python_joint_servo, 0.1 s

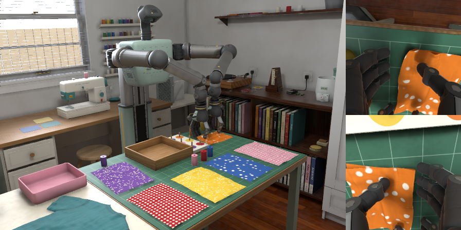R joints 94 0 -119 88 -61 5 -2, 478 32 28, 0 -1 -100, -100 -1 0, 41, tips 0 -30 145, 23 29 146, 0 29 146, -23 29 147. L joints 92 33 -117 108 -64 -7 -17, 468 163 28, 1 -1 -100, 100 1 1, 42, tips 0 31 145, 23 -29 147, 0 -29 146, -23 -28 147. Torso joints 753. Base. Camera 1647 -1204 624, -72 64 -27, 67 74 -4
right.servo_j([1.636, 0.004, -2.085, 1.540, -1.064, 0.079, -0.037])
right.gripper.move(0.041)
right.move_thumb(0.000, -0.030, 0.145)
right.move_index(0.023, 0.029, 0.146)
right.move_middle(0.000, 0.029, 0.146)
right.move_ring(-0.023, 0.029, 0.147)
left.servo_j([1.605, 0.579, -2.048, 1.877, -1.114, -0.115, -0.291])
left.gripper.move(0.042)
left.move_thumb(0.000, 0.031, 0.145)
left.move_index(0.023, -0.029, 0.147)
left.move_middle(0.000, -0.029, 0.146)
left.move_ring(-0.023, -0.028, 0.147)
torso.move(0.753)
base.move(0.000, 0.000, 0.000)

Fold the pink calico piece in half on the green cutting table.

right.servo_j([1.645, 0.008, -2.077, 1.558, -1.071, 0.078, -0.026])
right.gripper.move(0.042)
right.move_thumb(0.000, -0.031, 0.145)
right.move_index(0.023, 0.029, 0.147)
right.move_middle(0.000, 0.029, 0.147)
right.move_ring(-0.023, 0.029, 0.146)
left.servo_j([1.614, 0.587, -2.044, 1.896, -1.123, -0.114, -0.281])
left.move_middle(0.000, -0.029, 0.147)
